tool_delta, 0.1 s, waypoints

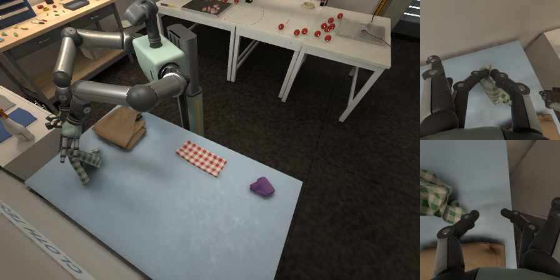R -804 892 717, -23 90 -36, -85 -1 52, 40, tips 0 -29 145, 23 102 129, 0 28 146, -23 102 129. L -671 751 519, -55 71 -45, -63 1 77, 0, tips 0 9 146, 23 -90 139, 0 -8 148, -23 -80 144. Base. Camera 1824, 0 80 60, 100 0 0

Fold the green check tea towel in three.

R503497503500504500501t500500500i500499501m500500500r500500500 L506497490500495500500t500491496i500500500m500512495r500500500 B500500500
